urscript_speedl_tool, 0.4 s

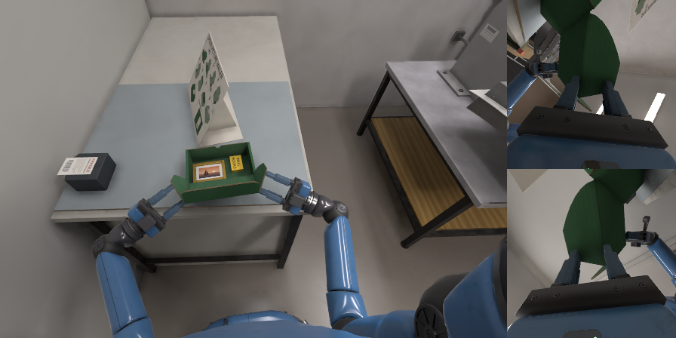R 37 600 392, -92 -23 32, -38 73 -56, 45. L -222 602 350, 77 -23 60, -54 -73 42, 45. Base. Camera 763, 0 80 59, 100 0 0

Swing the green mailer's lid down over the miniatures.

speedl(in_tool([0.003, -0.037, 0.071, -0.12, 0.21, 0.50]), a=5) # right
rq_move(132) # right
speedl(in_tool([0.004, 0.037, 0.071, 0.13, 0.21, -0.50]), a=5) # left
rq_move(134) # left
set_base([0.000, 0.000, 0.000])
